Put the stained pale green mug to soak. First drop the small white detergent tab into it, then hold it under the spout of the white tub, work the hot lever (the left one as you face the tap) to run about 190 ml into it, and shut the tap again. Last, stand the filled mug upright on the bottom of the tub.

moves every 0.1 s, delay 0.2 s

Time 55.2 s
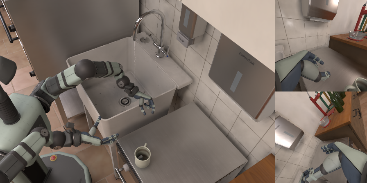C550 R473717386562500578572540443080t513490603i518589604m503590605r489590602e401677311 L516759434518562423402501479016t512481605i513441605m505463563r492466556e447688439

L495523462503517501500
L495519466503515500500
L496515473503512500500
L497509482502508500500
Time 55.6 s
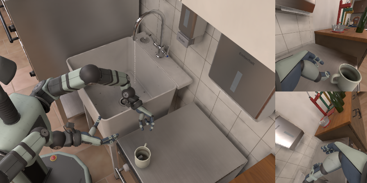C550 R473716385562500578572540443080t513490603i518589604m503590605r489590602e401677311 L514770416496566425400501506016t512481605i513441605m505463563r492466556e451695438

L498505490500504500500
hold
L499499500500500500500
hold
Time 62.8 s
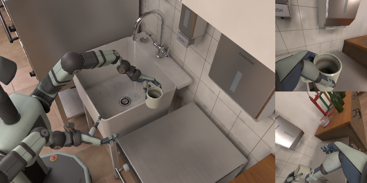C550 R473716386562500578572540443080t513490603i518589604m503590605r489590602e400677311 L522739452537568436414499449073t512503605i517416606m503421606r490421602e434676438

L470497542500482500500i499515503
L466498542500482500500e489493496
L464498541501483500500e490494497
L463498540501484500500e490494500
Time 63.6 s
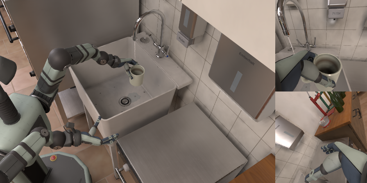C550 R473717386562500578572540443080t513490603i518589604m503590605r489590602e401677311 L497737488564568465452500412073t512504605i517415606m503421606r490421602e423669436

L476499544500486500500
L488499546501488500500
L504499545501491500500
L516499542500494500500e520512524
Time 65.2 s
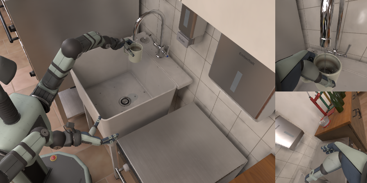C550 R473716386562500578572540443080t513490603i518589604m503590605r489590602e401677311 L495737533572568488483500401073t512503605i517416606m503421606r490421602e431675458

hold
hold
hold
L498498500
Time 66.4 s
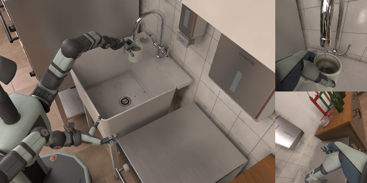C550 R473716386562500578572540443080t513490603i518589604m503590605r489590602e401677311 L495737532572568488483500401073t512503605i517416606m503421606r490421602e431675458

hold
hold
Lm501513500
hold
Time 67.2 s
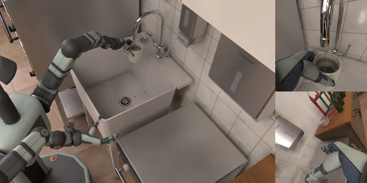C550 R473716386562500578572540443080t513490603i518589604m503590605r489590602e401677311 L495737532572568488483500401071t512502605i518416606m503419606r490421602e431675458

hold
hold
hold
hold
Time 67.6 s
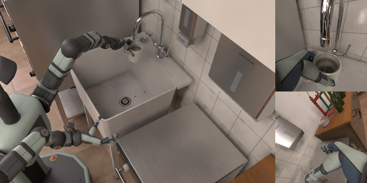C550 R473716386562500578572540443080t513490603i518589604m503590605r489590602e401677311 L495737532572568488483500401071t512502605i518416606m503419606r490421602e431675458

hold
hold
hold
hold
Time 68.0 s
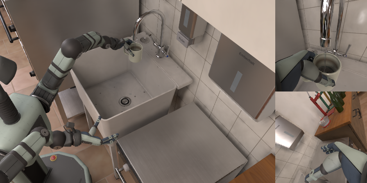C550 R473716386562500578572540443080t513490603i518589604m503590605r489590602e401677311 L495737532572568488483500401071t512502605i518416606m503419606r490421602e431675458

hold
hold
hold
hold
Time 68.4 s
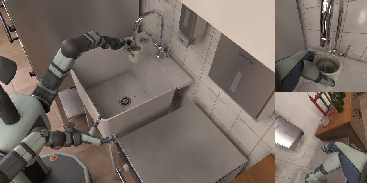C550 R473716386562500578572540443080t513490603i518589604m503590605r489590602e401677311 L495737532572568488483500401071t512502605i518416606m503419606r490421602e431675458

hold
hold
Lt504470500m500513500
hold
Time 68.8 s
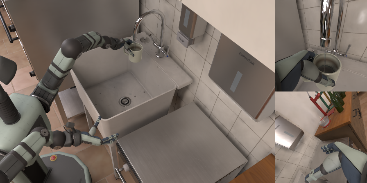C550 R473716386562500578572540443080t513490603i518589604m503590605r489590602e401677311 L495737532572568488483500401071t512502605i518416606m503419606r490421602e431675458

hold
hold
hold
hold
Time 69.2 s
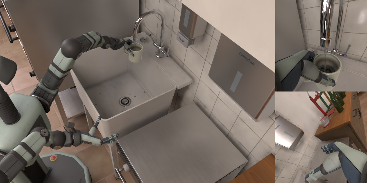C550 R473716386562500578572540443080t513490603i518589604m503590605r489590602e401677311 L495737532572568488483500401071t513502605i518416606m503419606r490421602e431675458

hold
hold
hold
hold
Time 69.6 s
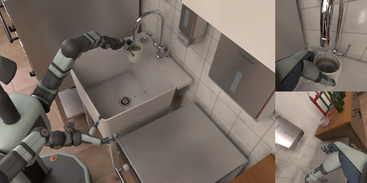C550 R473716386562500578572540443080t513490603i518589604m503590605r489590602e401677311 L495737532572568488483500401071t513502605i518416606m503419606r490421602e431675458

hold
hold
hold
hold
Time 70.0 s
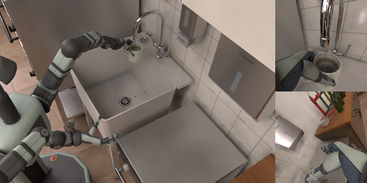C550 R473716386562500578572540443080t513490603i518589604m503590605r489590602e401677311 L495737532572568488483500401071t513502605i518416606m503419606r490421602e431675458

hold
Lt502470500i500512503
hold
hold
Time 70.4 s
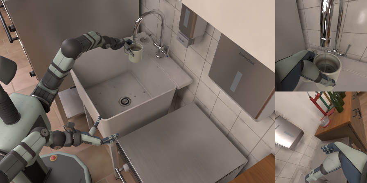C550 R473716386562500578572540443080t513490603i518589604m503590605r489590602e401677311 L495737532572568488483500401071t513502605i518416606m503419606r490421602e431675458

hold
hold
hold
hold
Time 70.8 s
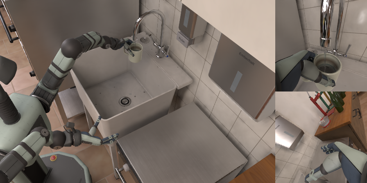C550 R473716386562500578572540443080t513490603i518589604m503590605r489590602e401677311 L495737532572568488483500401072t512502605i518415605m503420606r490421602e431675458

hold
hold
hold
hold
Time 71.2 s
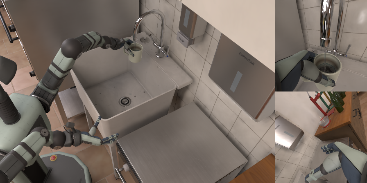C550 R473716386562500578572540443080t513490603i518589604m503590605r489590602e401677311 L495737532572568488483500401072t512502605i518415605m503420606r490421602e431675458

hold
hold
hold
hold
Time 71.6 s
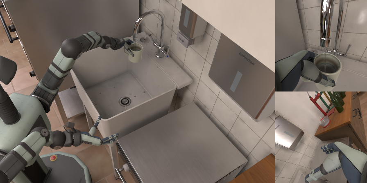C550 R473716386562500578572540443080t513490603i518589604m503590605r489590602e401677311 L495737532572568488483500401072t512502605i518415605m503420606r490421602e431675458

hold
Li500512503m500512500
hold
hold
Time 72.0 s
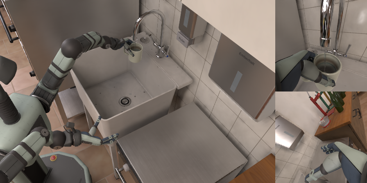C550 R473716386562500578572540443080t513490603i518589604m503590605r489590602e401677311 L495737532572568488483500401072t512502605i518415605m503420606r490421602e431675458

hold
hold
hold
hold
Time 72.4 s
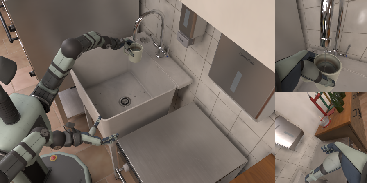C550 R473716386562500578572540443080t513490603i518589604m503590605r489590602e401677311 L495737532572568488483500401073t512502605i518414605m503420607r490421602e431675458

hold
hold
hold
hold
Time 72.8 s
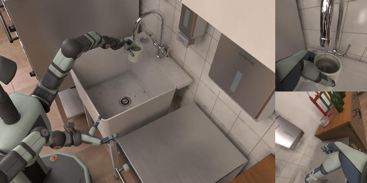C550 R473716386562500578572540443080t513490603i518589604m503590605r489590602e401677311 L495737532572568488483500401073t512502605i518414605m503420607r490421602e431675458

hold
hold
hold
hold
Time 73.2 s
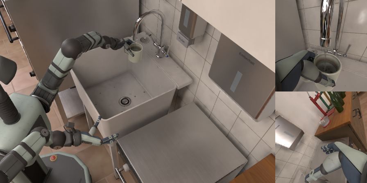C550 R473716386562500578572540443080t513490603i518589604m503590605r489590602e401677311 L495737532572568488483500401073t512502605i518414605m503420607r490421602e431675458

hold
hold
hold
hold
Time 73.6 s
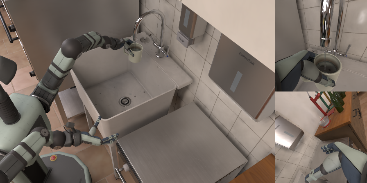C550 R473716386562500578572540443080t513490603i518589604m503590605r489590602e400677311 L495737532572568488483500401073t512502605i518414605m503420607r490421602e431675458

hold
hold
hold
hold
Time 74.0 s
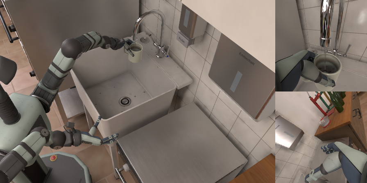C550 R473716386562500578572540443080t513490603i518589604m503590605r489590602e400677311 L495737532572568488483500401073t512502605i518414605m503420607r490421602e431675458

hold
hold
hold
hold
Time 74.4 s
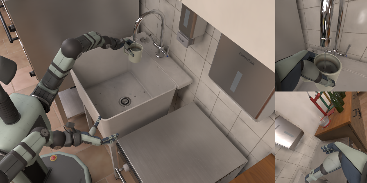C550 R473716386562500578572540443080t513490603i518589604m503590605r489590602e400677311 L495737532572568488483500401073t511502605i518414605m503420607r490421602e431675458

hold
hold
Lt505470500i499513503
hold
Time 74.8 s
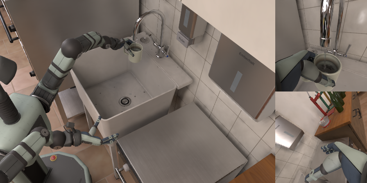C550 R473716386562500578572540443080t513490603i518589604m503590605r489590602e400677311 L495737532572568488483500401073t511502605i518414605m503420607r490421602e431675458

hold
hold
hold
L496497505500501500500
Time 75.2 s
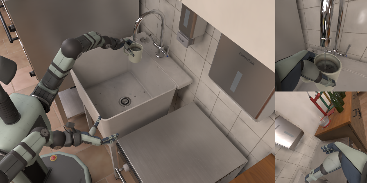C550 R473717386562500578572540443080t513490603i518589604m503590605r489590602e400677311 L495737532572568488483500401073t513502605i517414605m502420607r490421602e431675458

L493498511t502469500m501511500
L489498521500502500500
L488497530500503499500
L489497536500503499500
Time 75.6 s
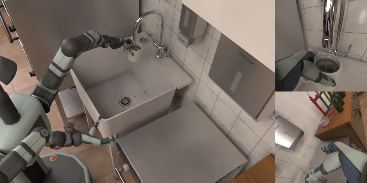C550 R473717386562500578572540443080t513490603i518589604m503590605r489590602e400677311 L494738535572568487482500402073t513502605i517414605m502420607r490421602e430675460

L493497537500503500500
L504497533500502500500
L515497528500502499500
L524497523
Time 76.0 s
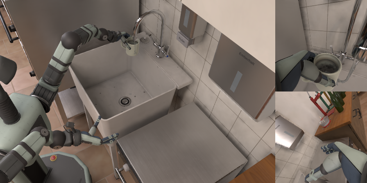C550 R473716386562500578572540443080t513490603i518589604m503590605r489590602e400677311 L490737549571568484478500402073t512502605i517414605m503420607r490421602e426678475

L528497519
L528496514
L526495511
L524495508
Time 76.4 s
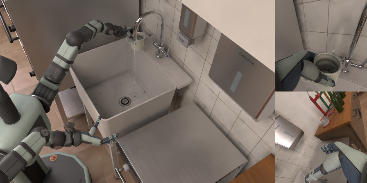C550 R473717386562501578572540443080t513490603i518589604m503590605r489590602e400678310 L501738561571568482476499403073t511502605i517414605m503420607r490421602e428689488

L521496506
L517496505
L516498505
L513499505
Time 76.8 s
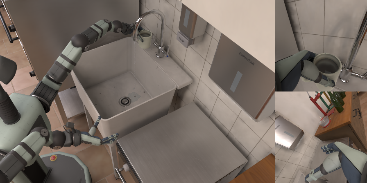C550 R473716386562500578572540443080t513490603i518589604m503590605r489590602e400678310 L510737565571568482476499403073t511502605i517414605m503420607r490421602e430696492

L508498505500499499500
hold
L501496500
hold
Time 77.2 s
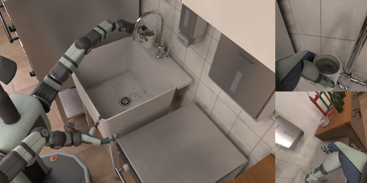C550 R473717386562500578572540443080t513490603i518589604m503590605r489590602e401678311 L516738568571568482476499403073t509504605i517416606m503421607r490421602e432703497

Lt508468501i500510502
hold
Lt510467501m500509500
L500498499
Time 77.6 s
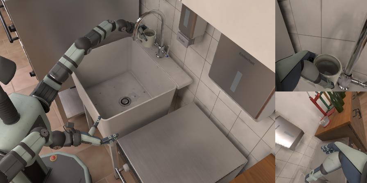C550 R473716386562500578572540443080t513490603i518589604m503590605r489590602e401678311 L516737568571568482476499403073t508504604i517417606m503421607r490421602e432703497

L496499498
L489500497
L478502493
L467502488501501500500e496473483
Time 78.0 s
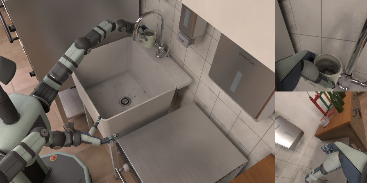C550 R473716386562500578572540443080t513490603i518589604m503590605r489590602e401678311 L516737568571568482476500403073t511505605i517417606m503422607r490421602e432702496

L459501481
L456503476500500501500
L456505472
L457510471
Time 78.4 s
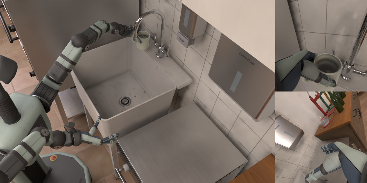C550 R473716386562500578572540443080t513490603i518589604m503590605r489590602e400677310 L501740562571568483476500403073t514504605i517416606m502421607r490421602e429687486

L462522474500498500500t502468500i501510502m500509499
L470534478500496500500
L482544484500495501500
L492549490500495501500e518517505
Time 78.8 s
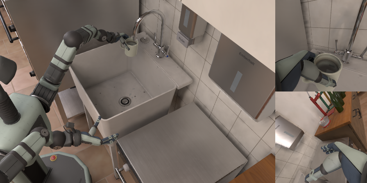C550 R473716386562500578572540443080t513490603i518589604m503590605r489590602e401677311 L486745552572568484478500402073t514504605i517416606m502421607r490421602e427681479

L497551494499494501500
L499551495499494500500
L500550495500494500500
L499550495500493500500
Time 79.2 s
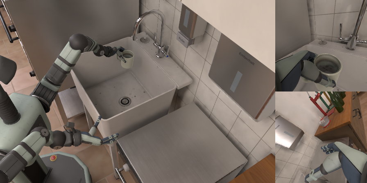C550 R473717386562501578572540443080t513490603i518589604m503590605r489590602e401677311 L482767547572569490486500401073t512504605i517415605m502421607r490421602e433687481

L500549495500493499500
L500549496500494499500t502468500
L500550496500494500500
L500549496500494500500
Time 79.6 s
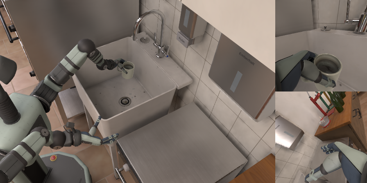C550 R473716386562500578572540443080t513490603i518589604m503590605r489590602e401677311 L483790546573568497496499400073t512504605i517415605m502421607r490421602e438699487

L500547496501494500500e503540516
L499543497501495500500e502540513
L498536498500497500500
L498528499
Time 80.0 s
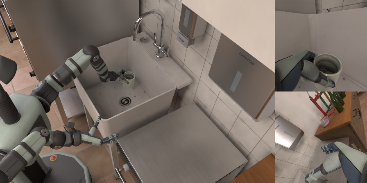C550 R473716386562501578572540443080t513490603i518589604m503590605r489590602e401677311 L484813544573568503505500400073t511503605i517415606m502421607r490421602e440715495

L499520499
L499512499500500500500
L499504499
hold
